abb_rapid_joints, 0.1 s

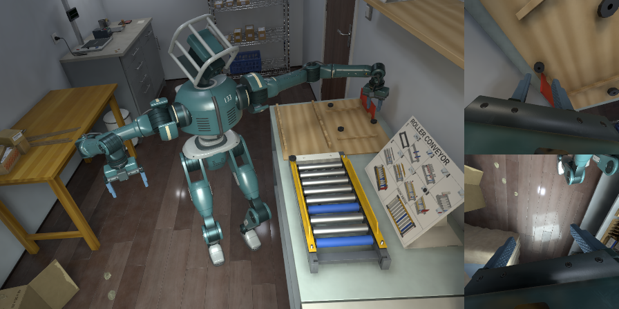R joints 137 100 -113 126 -81 114 -150, 278 -420 202, 0 0 -100, 0 100 0, 110. L joints 91 101 -91 50 -99 87 -117, 172 811 113, -6 14 -99, -92 -40 1, 42. Torso joints 343. Base. Camera 1249 -288 972, -76 22 -61, 37 92 -12
T_ROB_R: MoveAbsJ [137.3,100.1,-112.7,126.2,-81.4,113.8,-150.5], vmax, fine, tool0;
T_ROB_R: g_MoveTo 110.0;
T_ROB_L: MoveAbsJ [91.3,100.8,-90.6,50.0,-98.6,86.7,-117.1], vmax, fine, tool0;
T_ROB_L: g_MoveTo 41.8;
Set_torso [342.6];
Set_base [0.0,0.0,0.0];

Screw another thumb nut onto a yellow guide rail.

T_ROB_R: MoveAbsJ [137.4,100.2,-112.7,126.2,-81.5,113.9,-150.5], vmax, fine, tool0;
T_ROB_L: MoveAbsJ [89.6,97.5,-96.1,43.0,-93.3,80.8,-121.1], vmax, fine, tool0;
Set_base [0.1,-0.1,0.0];
